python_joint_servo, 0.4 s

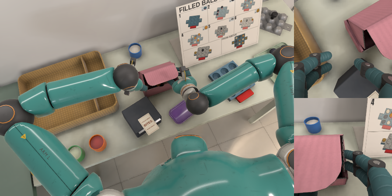R joints 88 46 -87 131 -159 95 12, 482 -70 98, 83 2 -56, 8 -99 7, 0, tips 0 -7 145, 12 7 147, -12 7 146. L joints 101 62 -78 124 -101 79 -29, 445 118 135, 34 -3 -94, -41 -90 -11, 39, tips 0 29 146, 12 -28 146, -12 -28 146. Torso joints 471. Base. Camera 62 112 885, 40 -5 -92, -22 -97 -4
right.servo_j([1.537, 0.806, -1.512, 2.294, -2.770, 1.654, 0.205])
right.gripper.move(0.000)
right.move_thumb(0.000, -0.007, 0.145)
right.move_index(0.012, 0.007, 0.147)
right.move_middle(-0.012, 0.007, 0.146)
left.servo_j([1.760, 1.076, -1.364, 2.159, -1.761, 1.383, -0.512])
left.gripper.move(0.039)
left.move_thumb(0.000, 0.029, 0.146)
left.move_index(0.012, -0.028, 0.146)
left.move_middle(-0.012, -0.028, 0.146)
torso.move(0.471)
base.move(0.000, 0.000, 0.000)

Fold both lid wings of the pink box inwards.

right.servo_j([1.537, 0.807, -1.512, 2.294, -2.769, 1.653, 0.204])
right.move_thumb(0.000, 0.008, 0.138)
right.move_index(0.012, -0.009, 0.140)
right.move_middle(-0.012, -0.003, 0.141)
left.servo_j([1.855, 0.883, -1.314, 1.723, -1.396, 1.553, -1.354])
left.move_index(0.012, -0.027, 0.146)
left.move_middle(-0.012, -0.027, 0.146)
